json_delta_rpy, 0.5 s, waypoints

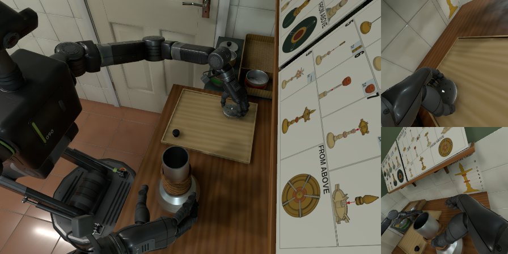R 555 -172 262, -6 91 -40, 100 7 1, 94, tips 15 -8 124, 21 102 125, 4 101 125, -13 102 121, -28 101 104. L 651 324 27, -1 0 -100, -88 47 1, 68, tips 15 -7 125, 21 -89 126, 4 -91 125, -13 -85 122, -27 -84 111. Base. Camera 643 -343 760, -14 58 -80, 97 26 2

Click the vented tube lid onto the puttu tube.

{"right": {"position": {"x": 0.0, "y": 0.3, "z": 0.0}, "thumb": {"thumb_x": -0.2, "thumb_y": -0.7, "thumb_z": 0.2}, "index": {"index_x": 0.0, "index_y": 0.9, "index_z": 0.0}, "middle": {"middle_x": 0.0, "middle_y": 0.2, "middle_z": -0.1}, "ring": {"ring_x": -0.1, "ring_y": 0.0, "ring_z": 0.0}, "little": {"little_x": -0.3, "little_y": -0.2, "little_z": 0.2}}, "left": {"position": {"x": -3.4, "y": -15.9, "z": 30.1}, "rotation": {"roll": 0.0, "pitch": 0.1, "yaw": 0.8}, "grip": 0.55, "thumb": {"thumb_x": 2.8, "thumb_y": -43.0, "thumb_z": -10.1}, "index": {"index_x": -1.1, "index_y": 26.8, "index_z": -3.0}, "middle": {"middle_x": 0.8, "middle_y": 17.1, "middle_z": -2.2}, "ring": {"ring_x": 0.8, "ring_y": 6.7, "ring_z": -0.9}, "little": {"little_x": -0.7, "little_y": -1.8, "little_z": -1.1}}}
